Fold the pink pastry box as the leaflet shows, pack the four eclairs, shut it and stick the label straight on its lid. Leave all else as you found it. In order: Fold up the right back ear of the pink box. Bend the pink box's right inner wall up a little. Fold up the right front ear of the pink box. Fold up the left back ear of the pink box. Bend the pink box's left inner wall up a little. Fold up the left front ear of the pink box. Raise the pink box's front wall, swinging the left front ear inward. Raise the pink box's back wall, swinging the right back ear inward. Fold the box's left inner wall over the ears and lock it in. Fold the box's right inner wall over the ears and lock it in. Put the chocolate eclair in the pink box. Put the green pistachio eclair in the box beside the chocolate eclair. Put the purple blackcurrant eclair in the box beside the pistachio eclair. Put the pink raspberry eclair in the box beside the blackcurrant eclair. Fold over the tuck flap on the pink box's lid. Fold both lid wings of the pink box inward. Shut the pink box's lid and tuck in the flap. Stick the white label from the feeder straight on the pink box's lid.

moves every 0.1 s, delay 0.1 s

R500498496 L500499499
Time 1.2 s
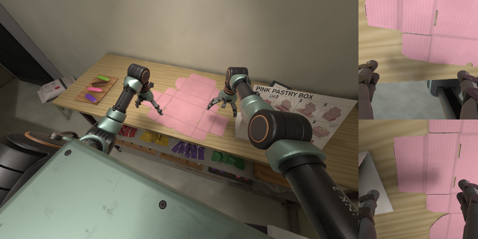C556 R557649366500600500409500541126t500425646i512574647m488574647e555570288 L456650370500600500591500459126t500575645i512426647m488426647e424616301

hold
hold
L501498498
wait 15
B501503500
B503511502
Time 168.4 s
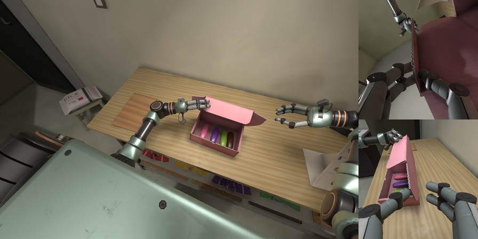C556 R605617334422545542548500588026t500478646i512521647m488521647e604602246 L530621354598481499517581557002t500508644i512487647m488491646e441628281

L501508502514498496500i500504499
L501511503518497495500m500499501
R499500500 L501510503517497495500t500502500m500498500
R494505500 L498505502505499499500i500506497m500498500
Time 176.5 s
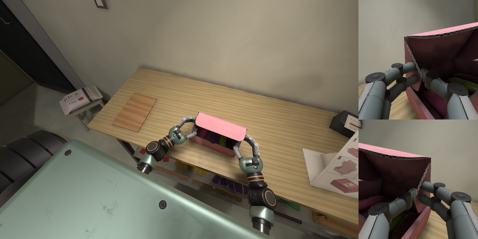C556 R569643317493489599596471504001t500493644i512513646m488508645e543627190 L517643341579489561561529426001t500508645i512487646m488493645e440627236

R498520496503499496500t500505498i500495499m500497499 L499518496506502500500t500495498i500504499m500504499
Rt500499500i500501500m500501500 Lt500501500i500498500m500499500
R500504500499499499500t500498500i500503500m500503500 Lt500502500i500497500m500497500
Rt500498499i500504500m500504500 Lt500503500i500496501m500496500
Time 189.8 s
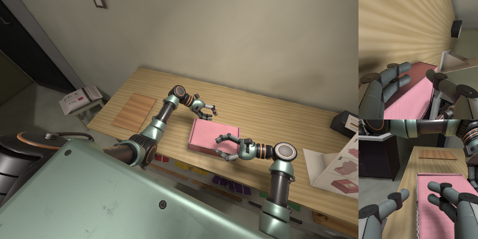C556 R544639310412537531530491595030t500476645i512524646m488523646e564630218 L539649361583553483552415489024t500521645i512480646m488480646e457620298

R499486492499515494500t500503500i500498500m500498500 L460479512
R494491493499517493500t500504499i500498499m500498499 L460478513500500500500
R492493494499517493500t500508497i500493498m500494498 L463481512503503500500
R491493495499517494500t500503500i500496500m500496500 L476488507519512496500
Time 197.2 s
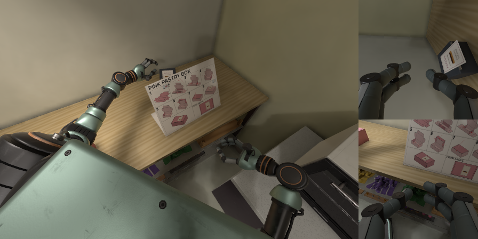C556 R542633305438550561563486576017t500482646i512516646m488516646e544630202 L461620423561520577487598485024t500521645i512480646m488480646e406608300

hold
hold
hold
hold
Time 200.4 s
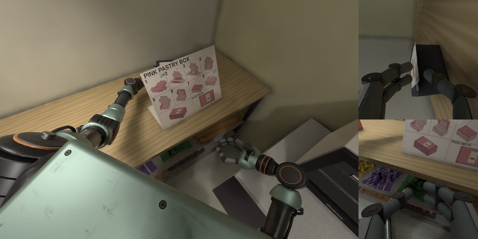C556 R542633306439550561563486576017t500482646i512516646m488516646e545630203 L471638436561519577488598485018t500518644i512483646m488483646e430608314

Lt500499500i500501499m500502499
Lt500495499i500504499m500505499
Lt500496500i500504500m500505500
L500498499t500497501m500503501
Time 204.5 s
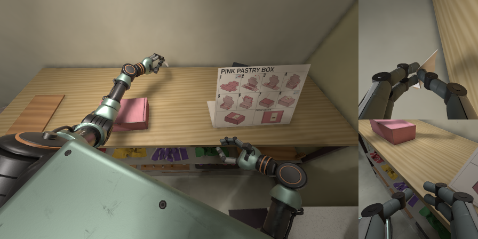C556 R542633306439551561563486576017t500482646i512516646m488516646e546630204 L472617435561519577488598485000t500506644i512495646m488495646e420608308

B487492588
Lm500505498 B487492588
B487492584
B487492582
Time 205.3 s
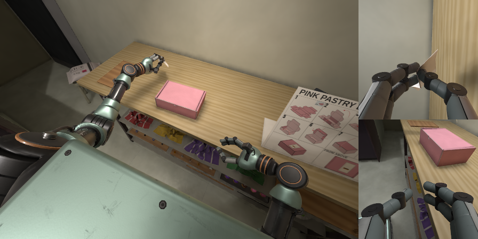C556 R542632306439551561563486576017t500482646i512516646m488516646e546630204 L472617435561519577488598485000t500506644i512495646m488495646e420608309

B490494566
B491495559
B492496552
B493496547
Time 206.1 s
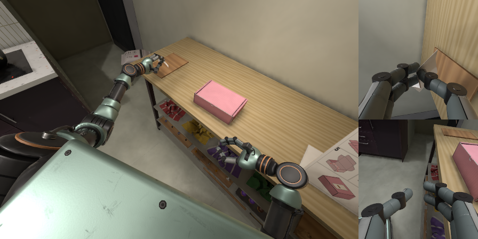C556 R542633306439550561563486576017t500482646i512516646m488516646e545630204 L472617435561519577488598485000t500506644i512495646m488495646e422608311

B498499509
hold
hold
hold
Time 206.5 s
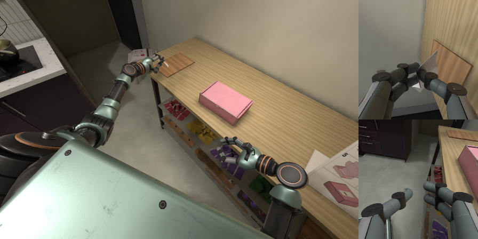C556 R542633306439550561563486576017t500482646i512516646m488516646e545630203 L472617435561519577488598485000t500506644i512495646m488495646e423608311

hold
Lt500497499m500506497
hold
hold
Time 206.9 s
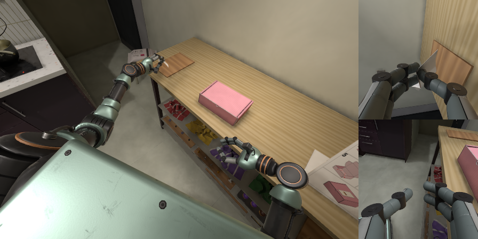C556 R542633306439550561563486576017t500482646i512516646m488516646e545630203 L472617435561519577488598485000t500507644i512495646m488496646e422608311

R512495516 L519498486499503494500
R524491533 L537499474498506488500
R531489542 L546500469497507486500
R532489543500501500500 L547499468497508486500t500495498
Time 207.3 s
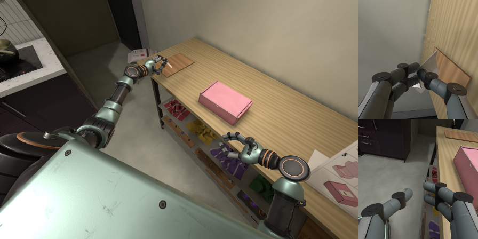C556 R549630315438551560563486576017t500482646i512516646m488516646e557631215 L482617428567514573498599483000t500507645i512495646m488496646e426612307

R530489540 L545498468497509486500
R529488540 L544498468497509486500
R528488540 L544498469496509486500
R529488541 L545499468496510486500
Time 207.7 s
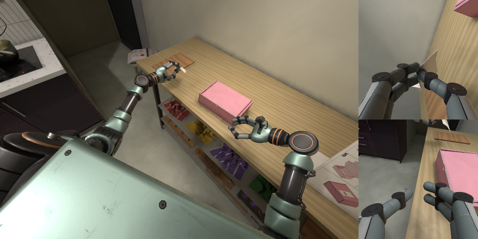C556 R561626333439550561564486576017t500482646i512516646m488516646e569626232 L500616415577503564515596478000t500507644i512494646m488496646e433618301

R530489542500501500500 L546499468495510487500
R530489542 L546499468495510488500
R530488541 L545498468495511488500
R529488540 L544499468495511488500
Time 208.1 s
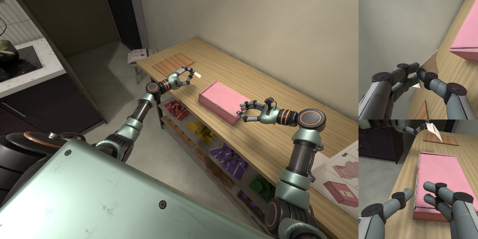C556 R573622351439550561564487576017t500482646i512516646m488516646e578617249 L519616402584492553528590468000t500507644i512494646m488496646e443622295

R529488541 L545499469495511488500
R528489540500502500500 L544499470495511489500
R526490537 L540498472496511490500
R523492533 L535499475496510492500
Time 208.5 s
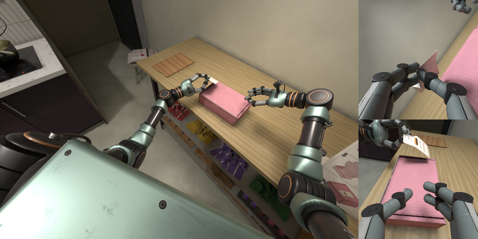C556 R585617368439550561565487575017t500482646i512516646m488516646e586601264 L538616389589481540537582456000t500507644i512494646m488496646e455623291

R518493526 L535499475495510492500
R509495513 L539499473495511492500
L536499474495510492500
L521498484
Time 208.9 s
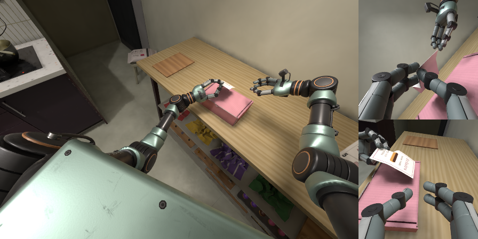C556 R592615377439550562565487575017t500482646i512516646m488516646e589590270 L554616378592473529539574445000t500507644i512494646m488496646e466622290

hold
L498499499500501500500
L498499500
hold
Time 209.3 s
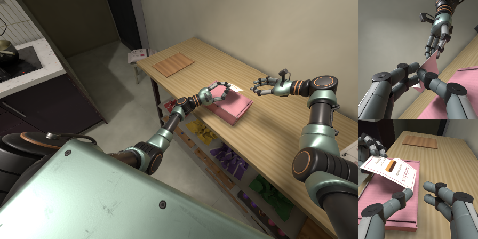C556 R592615377440550562565487575017t500482646i512516646m488516646e589590270 L557615376592471526539572443000t500507644i512494646m488496646e467621290

hold
hold
R498498498 L498499499
hold
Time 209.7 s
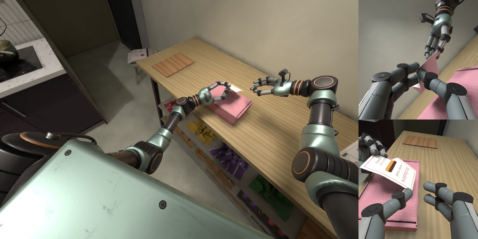C556 R591615377440550562565487575017t500482646i512516646m488516646e588591270 L557615376592471526539572443000t500507644i512494646m488496646e467621290

hold
R499499498
hold
L499499499
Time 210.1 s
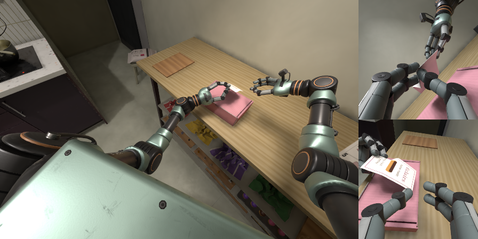C556 R591615377440550562565487575017t500482646i512516646m488516646e588591270 L557616376592471526539572443000t500507644i512494646m488496646e467621290

L501504498497498504500
L502511496492496509500
L502514494489495512500
L500513493489496513500
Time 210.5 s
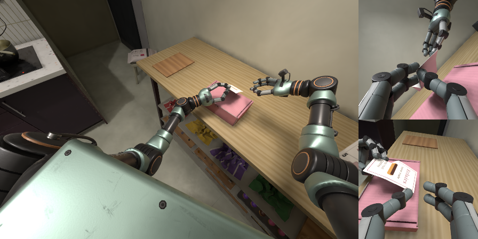C556 R591615376440550562565487575017t500482646i512516646m488516646e588591270 L558619375593481531535571439000t500507644i512494646m488496646e467623285

L497512494488497513500
R499499499501500499500 L495512494488499512500
R495503501504499494500 L495512495488500512500
R491509502507497488500 L496512496488501512500
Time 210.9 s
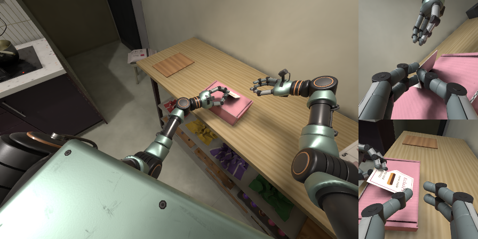C556 R591615377440550562565485575017t500482646i512516646m488516646e588592270 L557625373594503535525565428000t500507644i512494646m488496646e466625281

R488512503509496484500 L497512498487501513500
R488513503509495483500 L499511500487501512500
R488513503508495483500 L500507501491500508500
R489513504508495483500 Lt500495498i500504499m500507497
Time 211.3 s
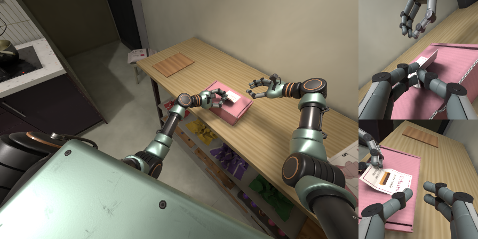C556 R587621379448555565554462575017t500482646i512516646m488516646e582598269 L556630373592524532514555418000t500506644i512494646m488495646e468624283

R492509503505497488500 L499505500499500502500t500494497i500505498m500509496
hold
L499503499m500510495
R500499499
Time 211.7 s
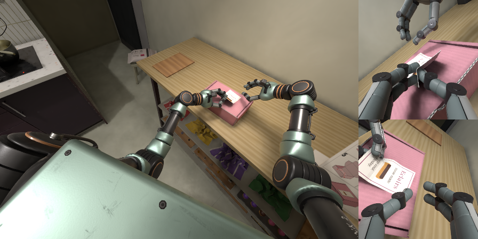C556 R585624380454558567546451574017t500482646i512516646m488516646e579600268 L556631373591527532513554417000t500505644i512495646m488494646e468624283

hold
Lm500511495
R499499500
hold
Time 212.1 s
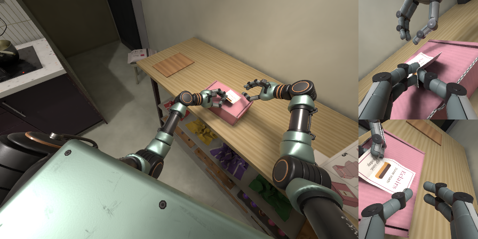C556 R585624380453558567546451574017t500482646i512516646m488516646e579600268 L556631373591527532513554417000t500506644i512495646m488494646e468624283

R499499500
hold
hold
L500499499
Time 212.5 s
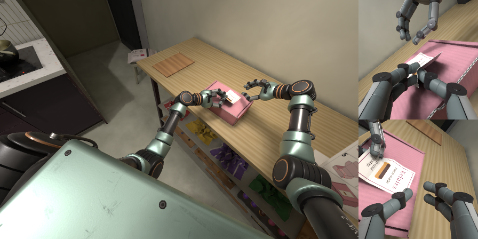C556 R585624380453558567546451574017t500482646i512516646m488516646e579600269 L556631373591527532513554417000t500506644i512495646m488494646e468624283

L500497499
L501494499500499500500
L501493499
Lt500496498i500504498m500507496
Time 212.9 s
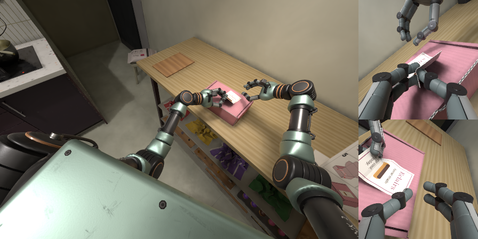C556 R585624380453558567546451574017t500482646i512516646m488516646e579600268 L556629373590528533514554417000t500506644i512495646m488496645e469624282

L500497499t500497499i500503499m500505498
hold
hold
R498499500 L498499499
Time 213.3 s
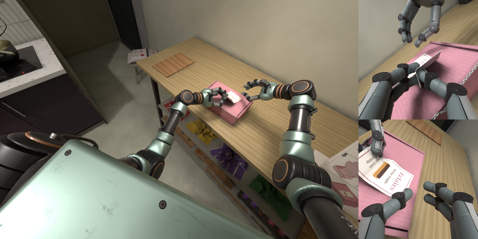C556 R585624380453558567546451574017t500482646i512516646m488516646e579600268 L556629373590528533514554417000t500507644i512494646m488496645e469624283

R494499501500499500500 L494499500500499500500 B501499497
R487498504500498500500 L487499502500498500500 B502498492
R481499506500497500500 L481499504500497500500 B502497487
R477500507500497500500 L478499505500497500500 B503496484
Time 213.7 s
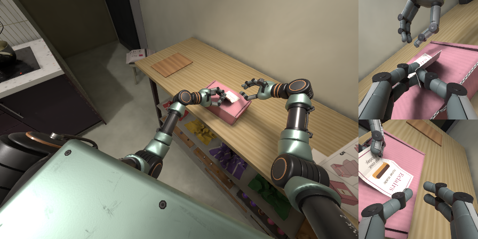C556 R581624381452558566544451575017t500482646i512516646m488516646e578599270 L553629374590528534515554417000t500507644i512494646m488496646e467624282

R475499507501497500500 L476499504500496500500 B503495482
R477498507501497500500 L478498503 B504495483
R481499505500497500500 L482500502500497500500 B503496486
R488498503 L488499501 B502498491
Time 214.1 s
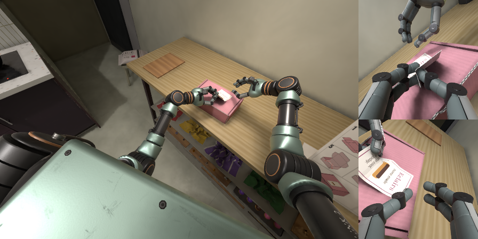C556 R571624385449558564541451577017t500482646i512516646m488516646e573597273 L543629376588528539519553418000t500507644i512494646m488496646e459626282

R494499500
L498498499
L499499499
hold
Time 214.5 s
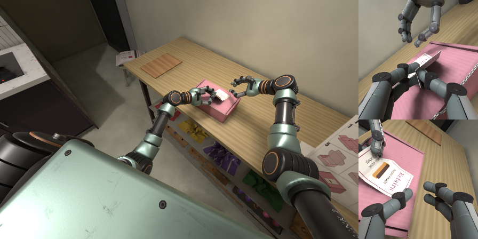C556 R570624385449558563540451577017t500482646i512516646m488516646e572597273 L542629376588528539520553418000t500507644i512494646m488496646e458627282

hold
hold
hold
R496502501 L500499497500496500500
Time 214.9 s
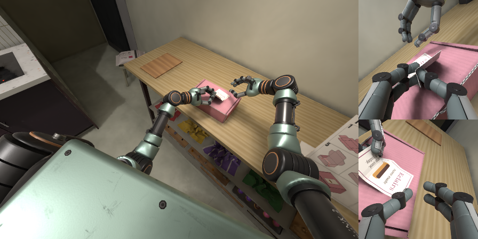C556 R570624385449558563540451577017t500482646i512516646m488516646e572597273 L542629376588528539520553418000t500507644i512494646m488496646e458627282

R493506503 L500499496500491500500
R491508504 L500499495500489500500
R491507503 L500498496500490500500
L500498497t500496498i500504498m500505498
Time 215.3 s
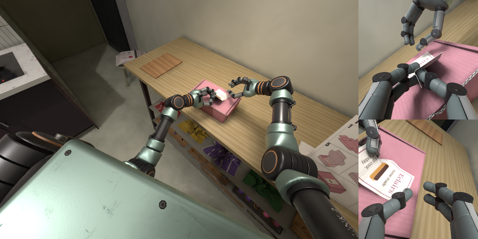C556 R566628387449558563540451577017t500482646i512516646m488516646e571596274 L542629375582528551531553421000t500507645i512495646m488497645e462628274

R498500500500500499500 L500499498500498500500
hold
R499499499 Lt500495498i500504498
R501499495
